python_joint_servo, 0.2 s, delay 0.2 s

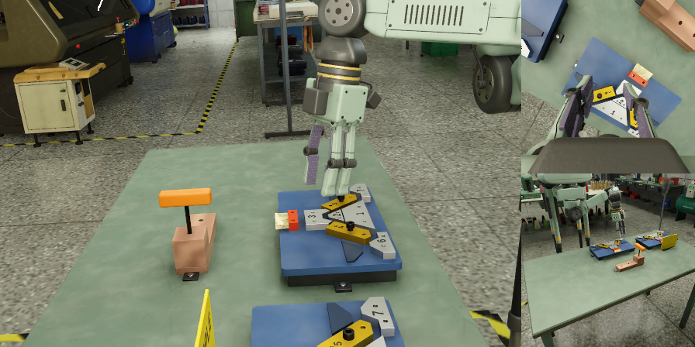R joints -98 108 74 123 -103 -87 -63, 589 226 138, 18 12 -98, 57 -82 1, 50. Torso joints 603. Base. Camera 632 1030 446, 6 -94 -34, -100 -4 -7
arm.servo_j([-1.707, 1.889, 1.284, 2.145, -1.801, -1.519, -1.099])
arm.gripper.move(0.050)
torso.move(0.603)
base.move(0.000, 0.000, 0.000)

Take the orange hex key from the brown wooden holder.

arm.servo_j([-1.434, 1.899, 1.323, 1.845, -1.690, -1.519, -1.694])
arm.gripper.move(0.102)
